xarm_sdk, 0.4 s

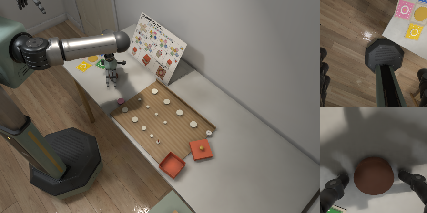R 473 -272 17, 0 0 -100, -90 -43 0, 72, tips 0 -46 145, 23 103 129, 0 44 146, -23 103 129. L 449 183 396, 0 0 -100, 0 -100 0, 126, tips 0 76 145, 23 -74 147, 0 -74 147, -23 -74 147. Base. Camera -424 -1011 1252, 53 23 -82, 42 -91 1
right.set_servo_cartesian([472.7, -271.6, 17.0, 179.8, 0.0, -64.3])
right.set_gripper_position(485)
right.move_thumb(0.0, -45.7, 145.0)
right.move_index(23.0, 103.0, 128.7)
right.move_middle(0.0, 44.1, 146.1)
right.move_ring(-23.0, 102.9, 128.8)
left.set_servo_cartesian([448.9, 183.1, 395.8, 180.0, 0.2, 0.0])
left.set_gripper_position(850)
left.move_thumb(0.0, 75.7, 144.9)
left.move_index(23.0, -74.1, 146.5)
left.move_middle(0.0, -74.1, 146.5)
left.move_ring(-23.0, -74.1, 146.5)
base.move(0.0, 0.0, 0.0)

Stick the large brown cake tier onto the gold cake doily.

right.set_servo_cartesian([472.7, -272.0, 19.8, 179.8, 0.0, -64.3])
right.set_gripper_position(353)
right.move_thumb(0.0, -37.1, 144.1)
right.move_index(23.0, 101.0, 130.7)
right.move_middle(0.0, 32.4, 145.9)
right.move_ring(-23.0, 100.9, 130.8)
left.set_servo_cartesian([449.1, 183.0, 396.0, 180.0, 0.2, 0.0])
base.move(0.2, 0.0, 0.0)
